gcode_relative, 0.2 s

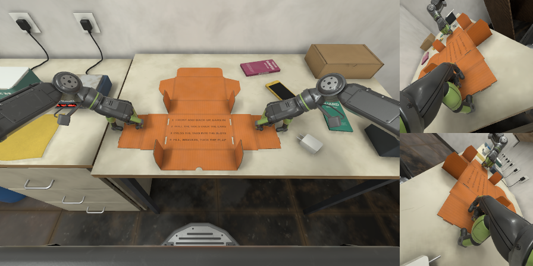R 464 -243 -1, 0 9 -100, 0 100 9, 29, tips 16 16 107, 16 77 107, 6 44 74, -10 40 66, -22 39 60. L 470 248 0, 0 -11 -99, 0 99 -11, 29, tips 17 -17 107, 16 -77 107, 6 -44 74, -10 -40 66, -22 -39 60. Base. Head 0 55. Camera 95 0 517, 57 0 -82, 0 -100 0

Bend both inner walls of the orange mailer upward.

T1 G91 G1 X0.1 Y1.4 Z10.0 A0.0 B0.0 C0.0 S28.6
T2 G91 G1 X0.0 Y-1.3 Z9.1 A0.0 B0.0 C0.0 S28.3
